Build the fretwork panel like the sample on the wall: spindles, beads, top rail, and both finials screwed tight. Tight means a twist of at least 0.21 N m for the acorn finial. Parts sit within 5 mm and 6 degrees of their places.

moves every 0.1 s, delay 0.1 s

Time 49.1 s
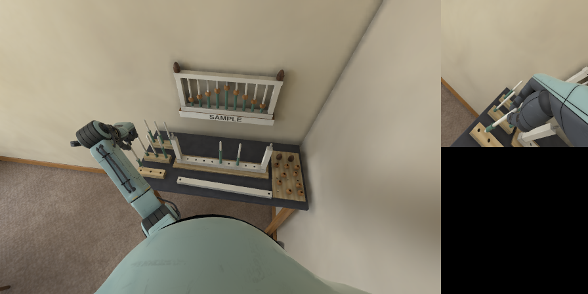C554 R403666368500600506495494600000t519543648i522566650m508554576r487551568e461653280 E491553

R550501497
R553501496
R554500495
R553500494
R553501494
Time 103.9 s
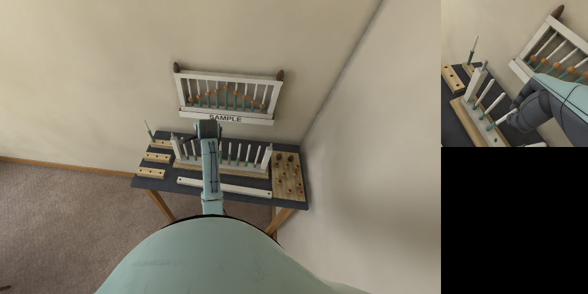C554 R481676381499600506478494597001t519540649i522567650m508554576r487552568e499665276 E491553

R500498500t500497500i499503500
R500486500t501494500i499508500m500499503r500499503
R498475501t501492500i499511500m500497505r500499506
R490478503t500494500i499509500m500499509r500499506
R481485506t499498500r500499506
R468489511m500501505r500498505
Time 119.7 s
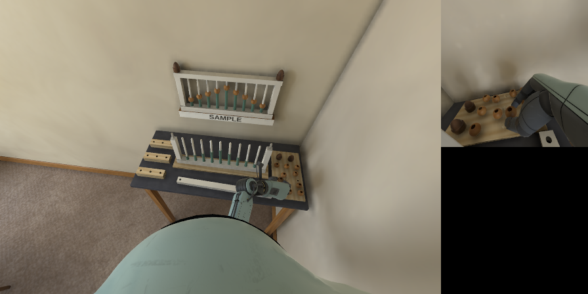C554 R579711349535568564588500453013t520533649i521576650m508553584r487549574e504672243 E491553

R481453504
R472456506500499500500
R464460509m500500499r500500499
R460464511500498500500t501505499i501496499r500501498
R462465516500497500500t501506499i501495499m500500498
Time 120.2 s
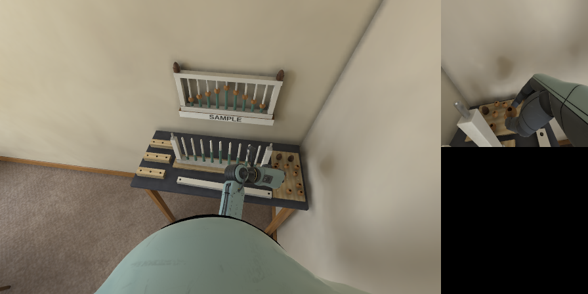C554 R564687352534568565589500454013t520533649i521576650m508553582r487549574e504672244 E491553

R467464523500497500500
R475463530500497500500r500500499
R481465534500497500500
R488475530500497501500t500504499
R494487521i500495499
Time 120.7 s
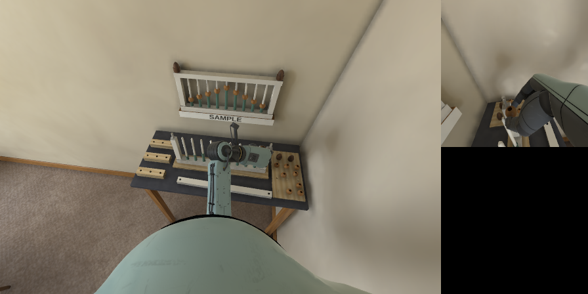C554 R549668366530568566591499459012t520533649i521577650m508553581r487550572e503670259 E491553

R498495510501499500500m500500501r500500501
R499498503t501504499i500496499
hold
hold
R500506500
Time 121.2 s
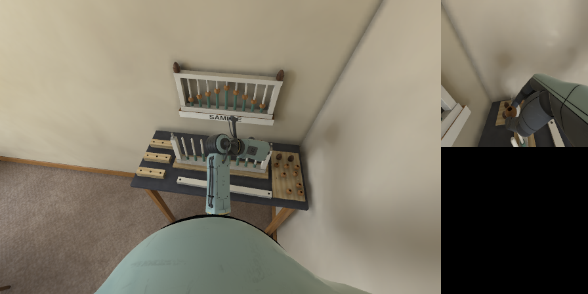C554 R548666370529568567592500460012t520533648i521577650m508553582r487550572e502669265 E491553

R501511499
R501513499
R500515500
R500521500
R500528500
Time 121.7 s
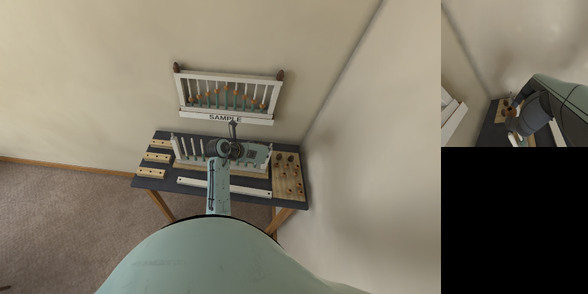C554 R548673370529568567592500460012t520533648i521577650m508553582r487550572e502669262 E491553

R500532500
R500535500
R500537499
R500537499
R500535500
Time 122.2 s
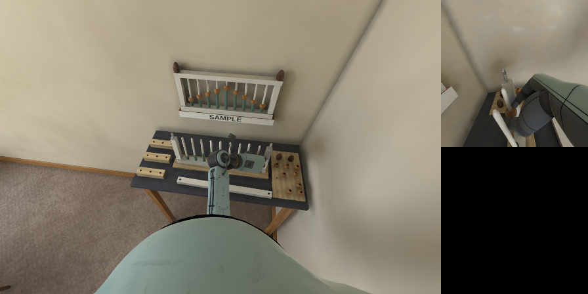C554 R549692370530568567592500460012t520533648i521577650m508553582r487550572e503671257 E491553

R500532500
R500524499
R500516499
R500508500
hold
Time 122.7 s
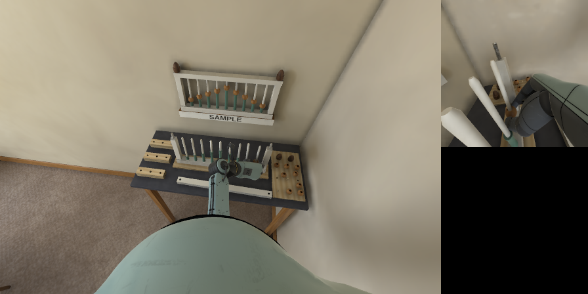C554 R549706370530568567592500460012t520533648i521577650m508553582r487550572e502671255 E491553

hold
Rt500502500i500498500
R499501501t499500500i500499500
Rt500499500i500501500
R500501500
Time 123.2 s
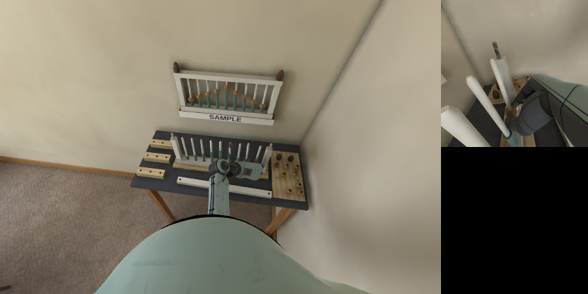C554 R548706370529568567592500460013t521534648i520578651m508553582r487550572e503671255 E491553

Rt500498500
R499501499t500497500i500501500
R494500488t499496500i500502500
R490498476
R494498473i500502499m500500502r500500502
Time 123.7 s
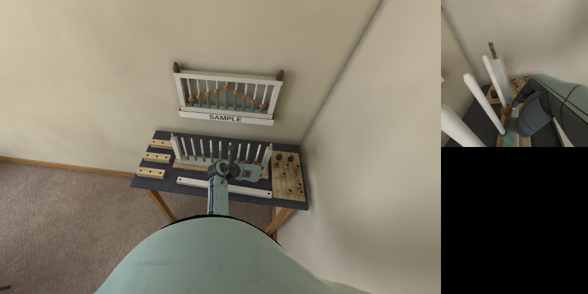C554 R547706366529568567592500460016t521531648i521580651m508553582r487550572e502671253 E491553

R502499475499501500500t499501500m500500503r500499504
R515501479498503501500t499502500r500499505
R527503481498505501500m499500503r500499504
R536505480498506501500r500499503
R540505478498506501500m500500503
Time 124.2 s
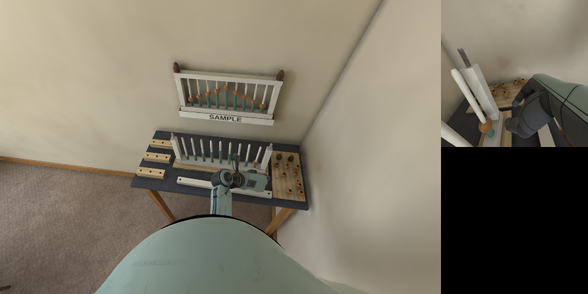C554 R554706353532570564590500455016t520531648i521581650m508553586r487549578e503672242 E491553

R542504476497506501500m500500503r500500501
R543504476497507501500
R542506477497507501500m500500502
R540507479497506501500
R530510484498505501500
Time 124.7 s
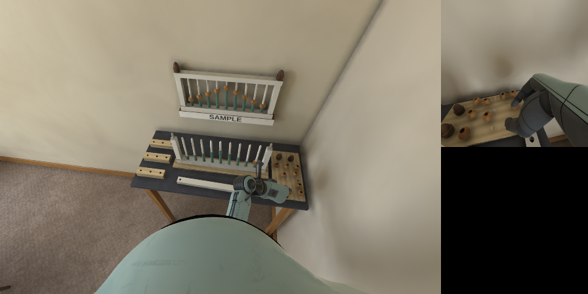C554 R578710341536574556584500446016t520532648i521582650m508552589r487548579e503672240 E491553

R518511490499504500500
R508507495
hold
hold
hold
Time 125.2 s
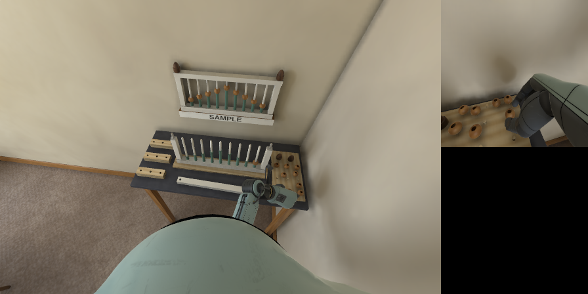C554 R585713336538575554581500442016t520532648i521582650m508552590r487548580e504672241 E491553

hold
hold
hold
R507507501t500497500i499502500
R513513502i499503500
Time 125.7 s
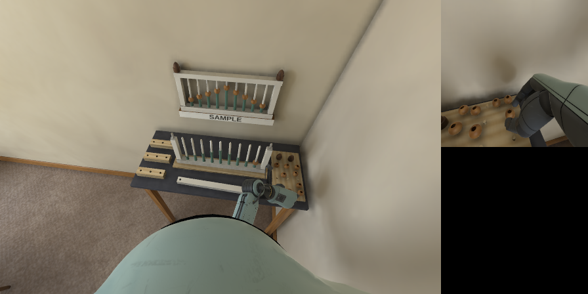C554 R585713337538575554581500442016t520532648i521582650m508552590r487548580e504672241 E491553

R511516502t500497500i499502500
R505515501
R502511499
R500506499
hold
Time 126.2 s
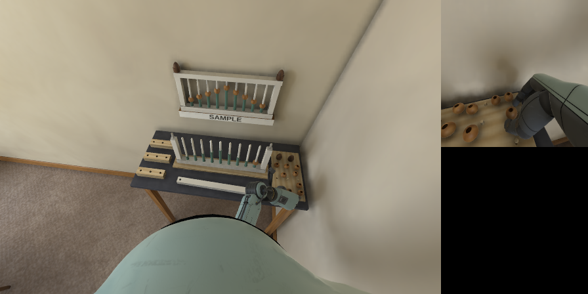C554 R589721337538575554581500442021t519528648i520584650m508552590r487548580e506672244 E491553

hold
hold
R500501500t500503500i500498500
Rt500505500i500496500
R500501500
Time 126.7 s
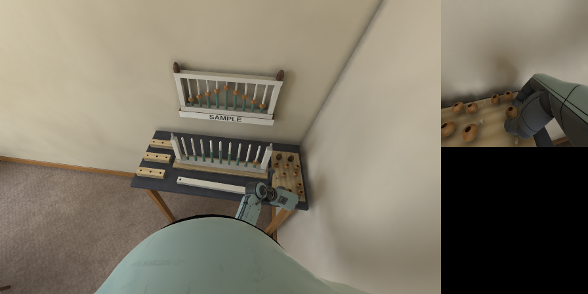C554 R589721337538575554581500442019t520529648i520583650m508552590r487548580e506672244 E491553

Rt500504500i501496500
Rt499504500i500496500
Ri500496500
Rt499500500i499500500
R500498500t500504499i501497499m500500498r500500499
R500486500i501496499m500499496r500500496
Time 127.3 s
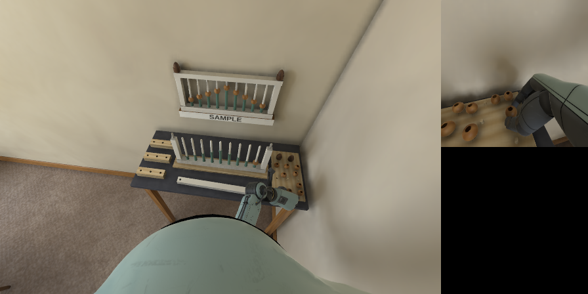C554 R589721337538575554581500442013t520533649i520579650m508552590r487548579e506672244 E491553

R498473501500499500500
R492474502m500500496r500500496
R484481504500498500500r500501497
R471483508500495500500m500501497
R461481510500493500500
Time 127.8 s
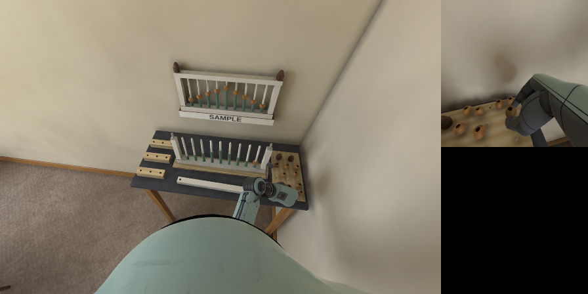C554 R584710339537575555583500444012t520534649i521578650m508552584r487549574e505672242 E491553

R456479511500493500500
R455479512500493500500t500504499i500496499m500500499r500500499
R455479513500492500500t500505499
R455479513500492500500m500500498r500501499
R454479513500492501500r500501499
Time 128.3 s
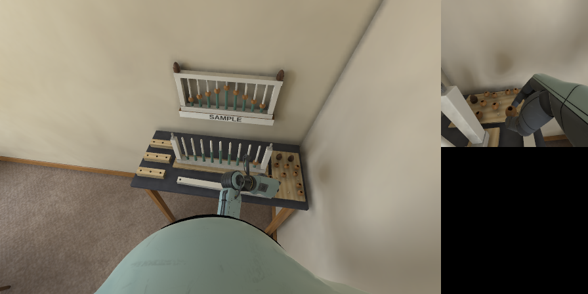C554 R559698345529575559590499456012t520534648i521578650m508553582r487549572e503672238 E491553

R454480513500492501500
R454480514500492501500
R454479514500492500500
R454479514500492500500
R454481514500492501500
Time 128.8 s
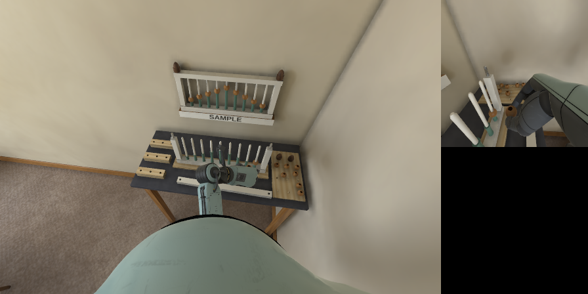C554 R533687352521575562595499469012t520535648i521578650m508553580r487550572e502672241 E491553

R454481515500493501500
R454481516500493501500
R454482517500492501500
R454483518500492500500
R454484518500493500500
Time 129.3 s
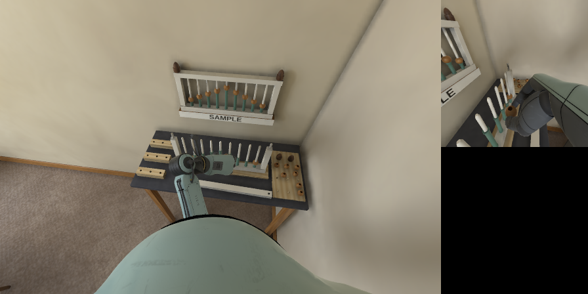C554 R507677360512576564598500482012t520535648i521578650m508553580r487550572e498671250 E491553

R453485519500493501500t501503499
R454487520500493501500t501504499
R454488521500493500500
R454489521500494500500
R455489522500494501500
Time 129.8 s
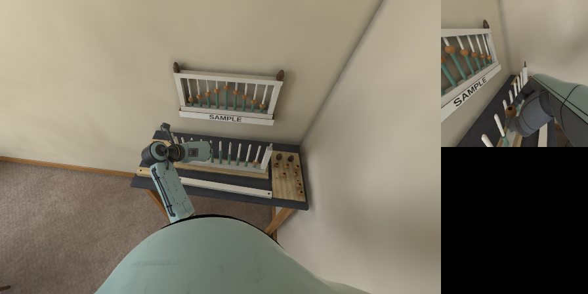C554 R481669371504576565600499494012t520534648i521578650m508553580r487550572e488668264 E491553

R456490523500494501500t500503499i500497499m500500501
R458492522501494501500t500504499i500496499
R468497516501495501500
R480501510500497500500m500500499
R491502505500498500500
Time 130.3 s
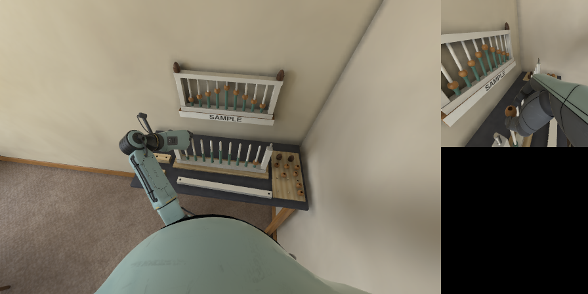C554 R460666381498575566600500503012t520534648i520578650m508553581r487550572e476661275 E491553

Rt500503500i500497500m499500500
Rm500500501r500499501
hold
Rt501504499i501496499m500500501
R500504500
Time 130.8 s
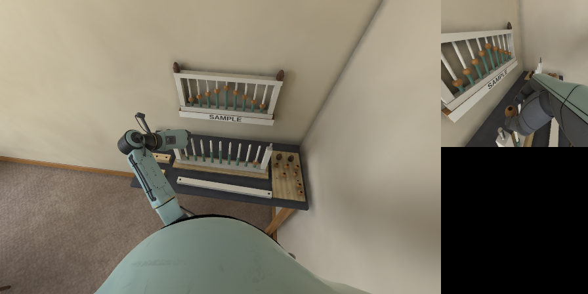C554 R458666382497575566600500505012t520534649i520578650m508553581r487549573e475661276 E491553

R501509500
R501513500
R501515499
R500521499
R500528500
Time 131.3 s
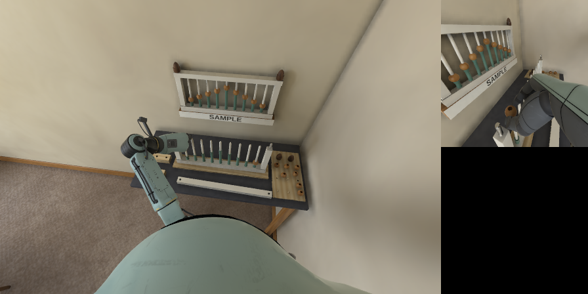C554 R458672382497575566600500505012t520534648i521578650m508553582r487549573e476662274 E491553

R500532500
R500536500
R499538500
R499537500
R500535500
